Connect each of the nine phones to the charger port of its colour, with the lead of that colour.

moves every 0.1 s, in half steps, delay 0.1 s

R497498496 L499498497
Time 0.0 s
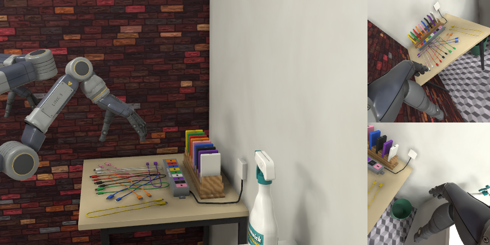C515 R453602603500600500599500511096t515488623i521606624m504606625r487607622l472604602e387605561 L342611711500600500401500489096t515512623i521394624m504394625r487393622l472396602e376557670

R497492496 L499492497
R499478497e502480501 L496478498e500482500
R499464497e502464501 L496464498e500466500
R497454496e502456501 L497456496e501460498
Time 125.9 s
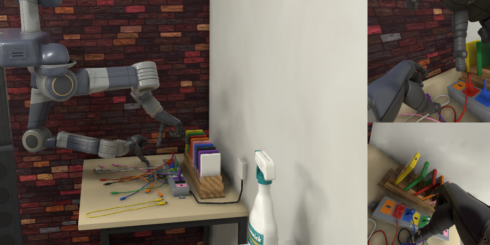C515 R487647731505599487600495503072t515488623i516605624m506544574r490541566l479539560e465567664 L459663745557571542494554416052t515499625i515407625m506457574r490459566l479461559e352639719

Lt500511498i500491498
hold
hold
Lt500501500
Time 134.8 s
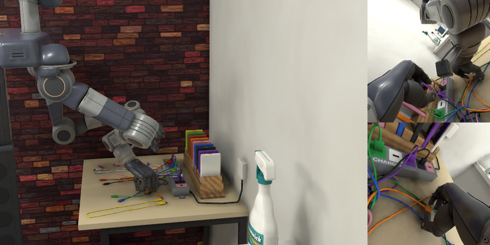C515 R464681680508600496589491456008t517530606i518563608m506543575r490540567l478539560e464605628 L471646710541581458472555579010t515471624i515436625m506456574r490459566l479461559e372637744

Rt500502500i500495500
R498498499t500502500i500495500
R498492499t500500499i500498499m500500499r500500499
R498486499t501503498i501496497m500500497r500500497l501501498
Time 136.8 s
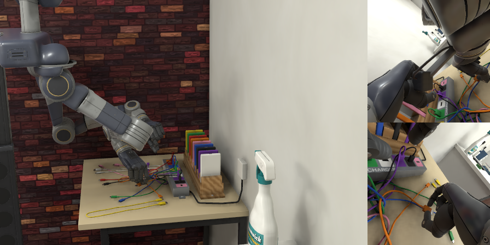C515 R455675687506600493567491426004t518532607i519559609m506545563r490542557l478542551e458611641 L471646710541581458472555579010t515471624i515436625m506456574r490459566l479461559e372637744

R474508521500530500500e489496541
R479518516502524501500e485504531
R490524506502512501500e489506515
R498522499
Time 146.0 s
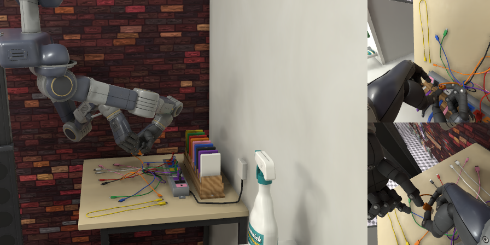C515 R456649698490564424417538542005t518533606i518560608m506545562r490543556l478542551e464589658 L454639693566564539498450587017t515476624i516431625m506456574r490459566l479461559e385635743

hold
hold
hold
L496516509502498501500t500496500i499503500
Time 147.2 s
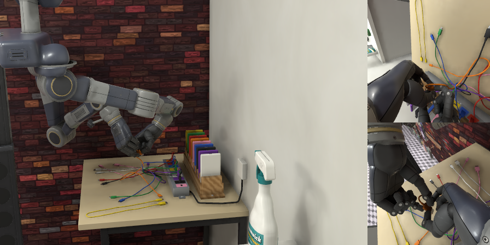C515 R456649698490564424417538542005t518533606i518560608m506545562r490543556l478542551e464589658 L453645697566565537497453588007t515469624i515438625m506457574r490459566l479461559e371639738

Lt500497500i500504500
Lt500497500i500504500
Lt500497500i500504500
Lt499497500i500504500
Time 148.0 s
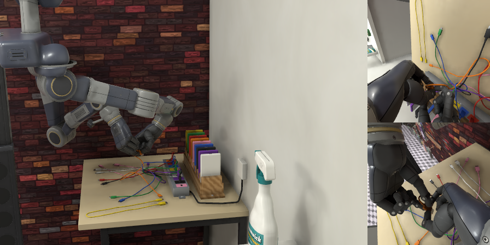C515 R456649698490564424417538542005t518533606i518560608m506545562r490543556l478542551e464589658 L453645697566565537497453588000t515466624i516445626m506457574r490459566l479461559e371639738

Lm500500497r500500497l501500497
Lt501490497m500500497r500500497
Lm500500497l501500498
Li501510496m500500497r500500497l500500498
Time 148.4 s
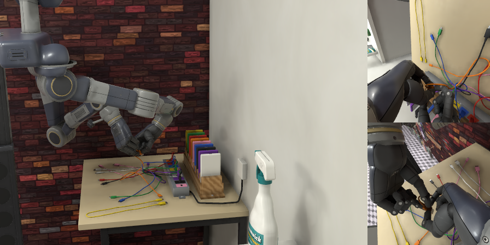C515 R456649698490564424417538542005t518533606i518560608m506545562r490543556l478542551e464589658 L453645697566565537497453588000t515464624i517445625m506456570r490459562l479461556e371639738

Lm500500497r500500497l500500498
hold
L497498496m500500497r500499497l500499498
hold
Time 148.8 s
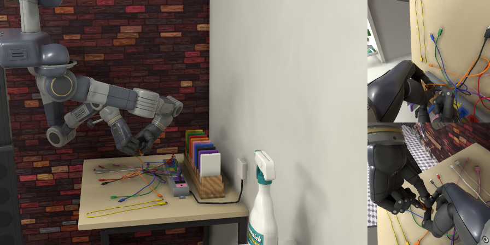C515 R456649698490564424417538542005t518533606i518560608m506545562r490543556l478542551e464589658 L453645697566565537497453588000t515464624i516446625m506456567r490460559l479461554e371639738

hold
R498498499t501507497i502491496 Lt502490497m500499498r499499499l500499498
R499498502t501502504i500497504m500499503r500499502l500499501
R500496504t500488514i497513514m500498507r500499504l501499503 L496498498
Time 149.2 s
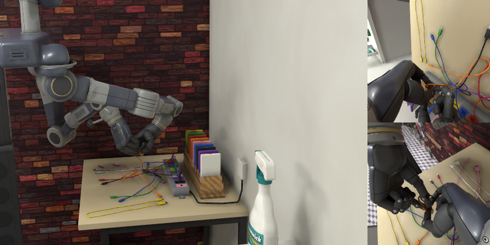C515 R456649698490564424417538542005t518533606i518559608m506545562r490543556l478542551e464589658 L453645697566565537497453588000t515464624i516446625m506456564r490458557l479459552e371639738

R502492510t497475517i497526516m500499507r500496507l501499505 L495496497r500499499
R506486525t497472512i498531511m500499508r500498505l500498505 L491490496
R510478536503500499500t498481505i499527504m500500506l500499503 L487488494500498500500
R517472530512500494500t499491501i500519500r500500502 L492490498496488498500
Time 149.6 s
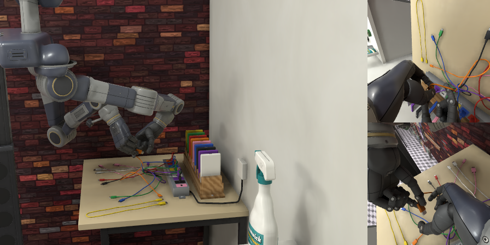C515 R458647702490564424417537542042t516508624i515586625m507543571r490540562l478540556e462587662 L452644697566565537497453588000t516464624i516446625m506455563r490457556l478459551e371639738

R529470518520502490500i500512498r500500502l501500502 L501494503490476497500
R554462512534504485500i500504499r500500502 L513498515486462498500
R575450514542504482500i500500499r500500502l500500502e537456447 L521500530482450496500
R585444516543506480500i499498500r500500502l500500502 L526502539480446495500
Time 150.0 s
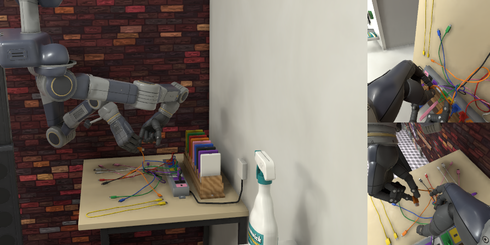C515 R467640707495578438421536551054t515502624i515600625m506544574r490540564l479540558e465582660 L453643700558568545477461589000t515464624i516446625m506455563r490457556l478459551e371639737

R585442516543506480500i500493501 L529502547478446496500
R583440517539506483500i500493501 L533502551478446496500
R582438519536506484500 L534502554480444495500
R578436522536504486500e507466486 L533504556480444495500
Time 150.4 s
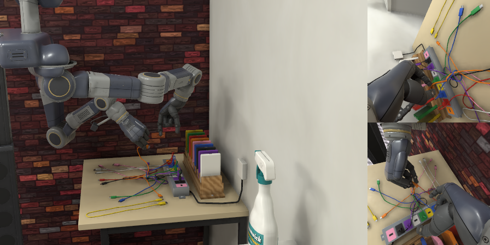C515 R486628712504593464428528564051t515502624i515593625m506544574r490540566l479539560e471574649 L460644710539575554441476577000t516464624i516446625m506455563r490457556l478459551e371639736

R574438522535502488500e504466495 L535504557478446494500
R556448518531500491500 L537506558478446494500
R534464512523500493500 L536508559479444497500
R515482505513500495500 L537508558479444497500
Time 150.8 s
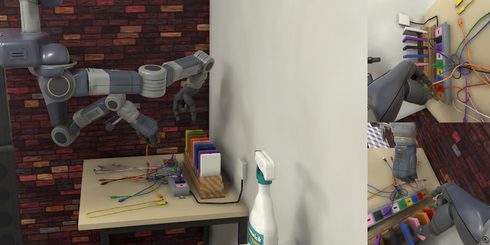C515 R501616718512598487431517570050t515502624i515592625m506544574r490540566l479539560e472568647 L467646723519583553414488549000t516464624i516446625m506455563r490457556l478459551e375638739

R504492500 L539510558480446495500
L539514558478446494500
L540518559478446494500
R496500500 L541524557480446495500t501489496i501508497
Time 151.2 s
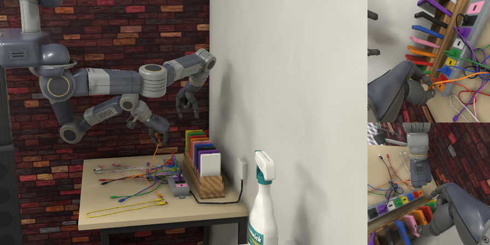C515 R503615718513599491431516571050t515502624i515592625m506544574r490540566l479539560e473567645 L475649736501590543401496511000t516464624i516446625m506455563r490457556l478459551e383636741

L541530553480448495500
R496500498 L536536537484462497500
L526536524492478498500
L513530511496490498500
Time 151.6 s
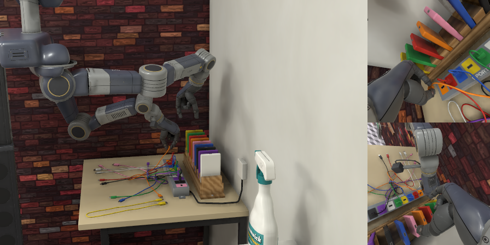C515 R503615719513599491431516571050t515502624i515592625m506544574r490540566l479539560e473567645 L484657745491595529402497479000t516464624i516446625m506455563r490457556l478459551e390633743

L504522502
hold
L498502499
hold
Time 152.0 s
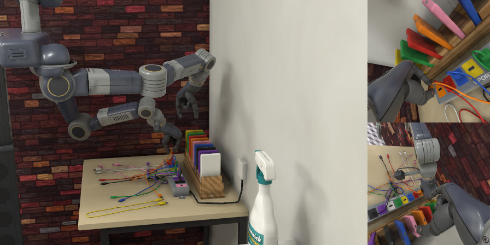C515 R503615719513599491431516571050t515502624i515592625m506544574r490540566l479540560e473567645 L485661746490595528403497476000t516464624i516445625m506455563r490457556l478459551e391632743

hold
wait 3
R495498497
hold
hold
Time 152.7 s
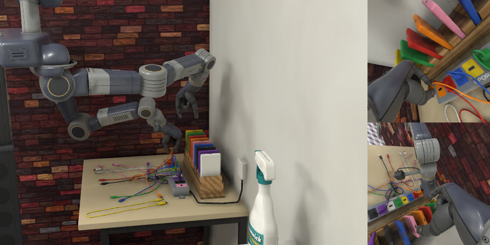C515 R502615719513599491431516571050t515502624i515592625m506544574r490540566l479539560e473567645 L485661746491595528403497476000t516464624i516445625m506455563r490457556l478459551e391633743

hold
L497508501506502501500e503496508
L498516504512504503500e503498508
L498512504510504503500
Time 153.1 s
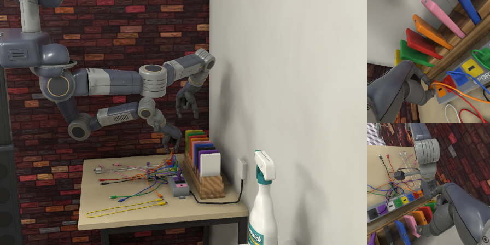C515 R502615718513599491431516571050t515502624i515592625m506544574r490540566l479539560e473567645 L485662746490595530403498476000t516464624i516445625m506455563r490457556l478459551e391632743

hold
hold
hold
L498504499
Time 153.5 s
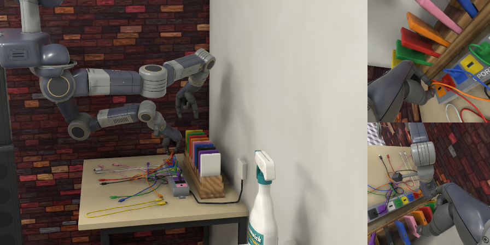C515 R502615718513599491431516571050t515502624i515592625m506544574r490540566l479540560e473568645 L485663747490593534402497478000t516464624i516445625m506455563r490457556l478459551e391633744

L498508499
L499504497
L500500496497500501500
L499500497
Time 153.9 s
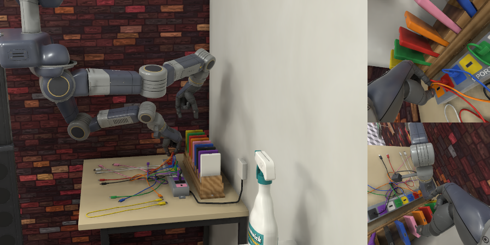C515 R502615719513599491431516571050t515502624i515592625m506544574r490540566l479539560e473568645 L485664747490594534402497478000t516464624i516445625m506455563r490457556l478459551e390633743

L497500501495500497500
L496500505487504496500
L496500509480504495500
L495500511478492494500
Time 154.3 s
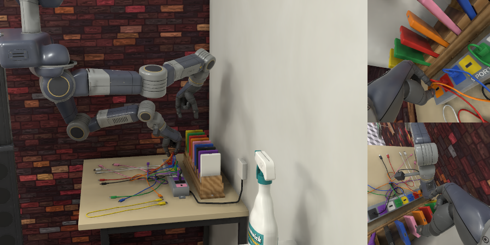C515 R502615718513599491431516571050t515502624i515592625m506544574r490540566l479539560e473568645 L485665747492596527402497480000t515464623i516445625m506455563r490457556l478459551e389633743

L495502511479482492500
L494504504492490489500
L495504497504502491500
L498502499497504501500
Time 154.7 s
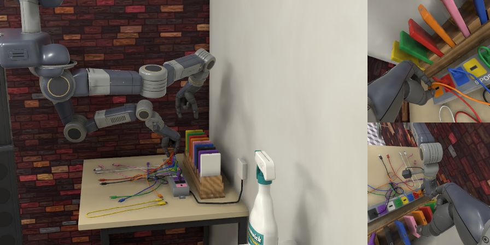C515 R502615719513599491431516571050t515502624i515592625m506544574r490540566l479539560e473568645 L484666748496598517404501474000t515464623i516445625m506455563r490457556l478459551e386635743

L502504505486502511500
L502502505490500506500
L498500499504500497500
L495500496507500495500
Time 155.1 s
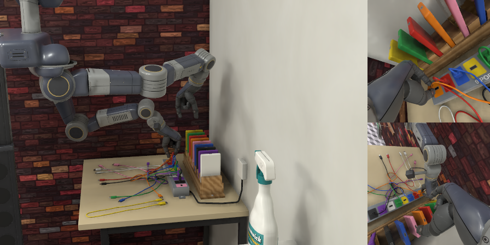C515 R502615719513599491431516571050t515502624i515592625m506544574r490540566l479539560e473568645 L485666749493599512403497475000t516463623i516445625m506455563r490457556l478459551e387634744

hold
hold
hold
L497504496504500495500t501488496i502513495
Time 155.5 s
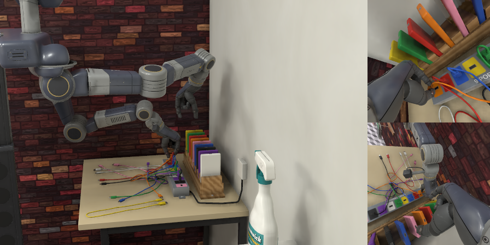C515 R502615718513599491431516571050t515502624i515592625m506544574r490540566l479539560e473568645 L484666748495599515403499475000t516463623i516445625m506455563r490457556l478459551e386635743

L495508496508500493500t503479492i504521491r500500501l500500501
L497512496505500504500t503474488i505526487
L502512501499500515500r500499500
L498512504492500503500t503474488
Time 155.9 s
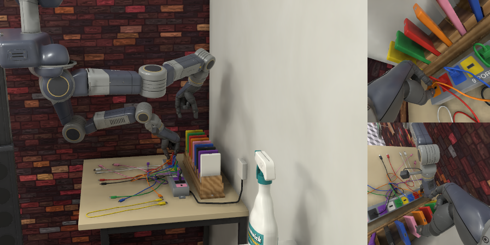C515 R502615718513599491431516571050t515502624i515592625m506544574r490540566l479539560e473568645 L484668748496598518403501475000t516463623i516446625m506455563r490458557l478459551e385635742

L492514507488500488500l500500499
L492512507489500495500
L499510502494500508500
L499512497507498508500
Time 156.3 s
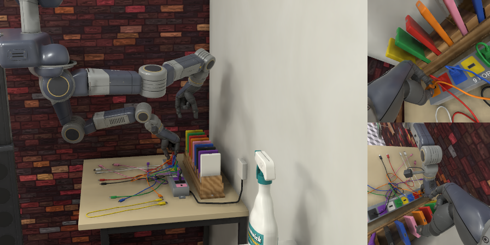C515 R502615718513599491431516571050t515502624i515592625m506544574r490540566l479539560e473568645 L484669749497599511403500476000t513462623i517446625m506455563r490457556l478459551e384635742

L496512494515498501500t507474489
L495512496507500499500
R498500499 L496510500496500500500
L496502500
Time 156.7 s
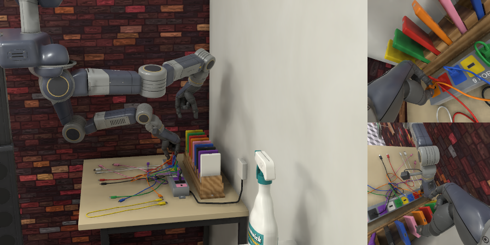C515 R502615718513599491431516571050t515502624i515592625m506544574r490540566l479539560e473568645 L484669748496598517403501475000t513462623i517446625m506455563r490457556l478459551e385635742

L496496500496500503500t508474488
L498488499
L498484499
L499488497
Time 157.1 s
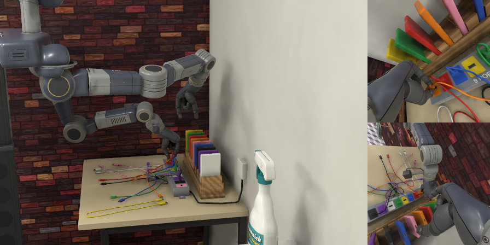C515 R502615719513599491431516571050t515502624i515592625m506544574r490540566l479539560e473568645 L484668748495599515403499475000t513462623i517446625m506455563r490457556l478459551e385635742

hold
L498498499
Lt509474488
hold
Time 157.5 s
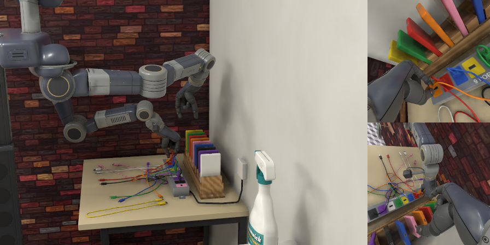C515 R502615718513599491431516571050t515502624i515592625m506544574r490540566l479539560e473568645 L484667748495599515403499475000t513462623i517446625m506455563r490457556l478459551e386635743

hold
L496504498504500495500t509470485i506529484
L495510496510500494500t509469484i506530483
L500512496506500505500
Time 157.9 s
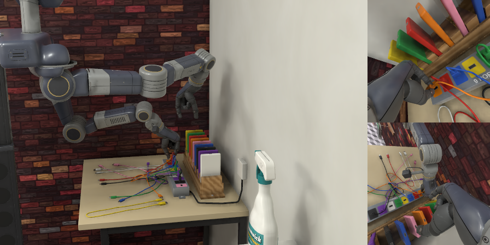C515 R502615718513599491431516571050t515502624i515592625m506544574r490540566l479539560e473568645 L484668748497599517403501475000t514462623i517446625m506455563r490457556l478459551e385635742

L505510498500500513500
L499508502491500500500
L491510505486500487500
L493514505489500495500
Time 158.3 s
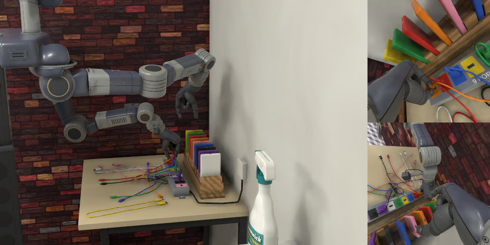C515 R502615718513599491431516571050t515502624i515592625m506544574r490540566l479540560e473568645 L485669748496599515403500475000t514462623i516446625m506455563r490457556l478459551e386635742

L498516504495500511500
L498518499506500510500
L494518495515500501500
L493518497508500497500t510468484
